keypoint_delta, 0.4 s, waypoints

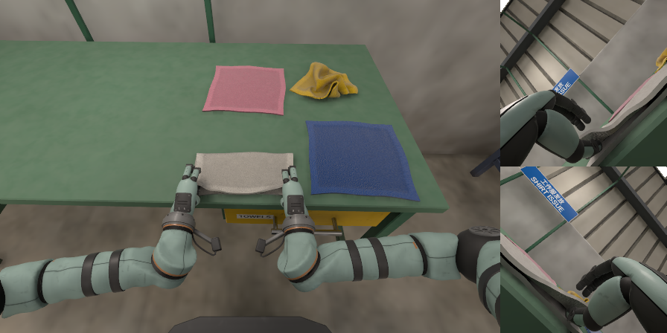R 87 493 323, 1 59 81, 1 -81 59, 26, tips 12 20 104, 18 59 105, 4 59 105. L -130 493 327, 1 59 81, -1 81 -59, 26, tips 13 -21 104, 18 -60 105, 4 -59 105. Base. Head 0 45. Camera 1342, 0 80 60, 100 0 0

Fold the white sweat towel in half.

R500498498500499500500508495t500500500i500499500m500499500 L500499498500498500500505495t500500500i500501500m500500500 B500500500 E500501
